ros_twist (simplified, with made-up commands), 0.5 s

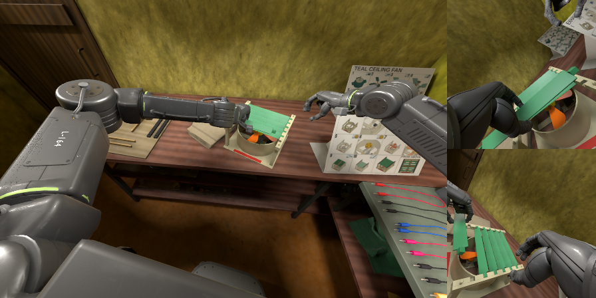R 636 -159 1088, 21 26 -94, 86 41 31, 25, tips 13 20 104, 20 58 105, 6 58 105, -9 34 55, -18 33 50. L 622 57 1016, 32 -11 -94, -91 23 -34, 12, tips 13 -22 104, 13 -58 105, 6 -37 58, -9 -35 51, -18 -34 46. Base. Head 14 49. Camera 135 19 1413, 64 16 -76, 25 -97 0

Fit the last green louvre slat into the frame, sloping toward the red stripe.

right_twist: {linear: {x: -0.001, y: -0.001, z: 0.001}, angular: {x: 0.00, y: 0.00, z: 0.00}}
right_gripper: {position: 0.026}
right_thumb: {thumb_x: 0.000, thumb_y: 0.000, thumb_z: 0.000}
right_index: {index_x: 0.000, index_y: 0.000, index_z: 0.000}
right_middle: {middle_x: 0.000, middle_y: 0.000, middle_z: 0.000}
right_ring: {ring_x: 0.000, ring_y: 0.000, ring_z: 0.000}
right_little: {little_x: 0.000, little_y: 0.000, little_z: 0.000}
left_twist: {linear: {x: -0.002, y: -0.001, z: 0.000}, angular: {x: 0.00, y: 0.00, z: 0.00}}
left_gripper: {position: 0.000}
left_thumb: {thumb_x: 0.000, thumb_y: 0.000, thumb_z: 0.000}
left_index: {index_x: 0.000, index_y: 0.000, index_z: 0.000}
left_middle: {middle_x: 0.000, middle_y: 0.000, middle_z: 0.000}
left_ring: {ring_x: 0.000, ring_y: 0.000, ring_z: 0.000}
left_little: {little_x: 0.000, little_y: 0.000, little_z: 0.000}
cmd_vel: {linear: {x: 0.076, y: 0.003}, angular: {z: -0.124}}
head: {pan: 0.00, tilt: 0.00}
